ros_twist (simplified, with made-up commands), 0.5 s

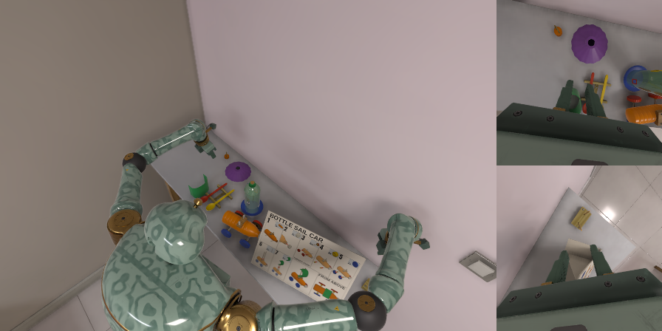R 539 -514 269, -3 -9 -100, -78 -61 8, 41. L 603 351 223, 27 -7 -96, -26 -96 0, 24. Base. Camera -45 -337 1230, 53 37 -76, 58 -82 0

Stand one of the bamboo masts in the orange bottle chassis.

right_twist: {linear: {x: -0.022, y: -0.143, z: -0.137}, angular: {x: 0.15, y: -0.04, z: -0.55}}
right_gripper: {position: 0.035}
left_twist: {linear: {x: 0.000, y: 0.000, z: 0.000}, angular: {x: 0.00, y: 0.00, z: 0.00}}
left_gripper: {position: 0.024}
cmd_vel: {linear: {x: 0.000, y: 0.000}, angular: {z: 0.000}}
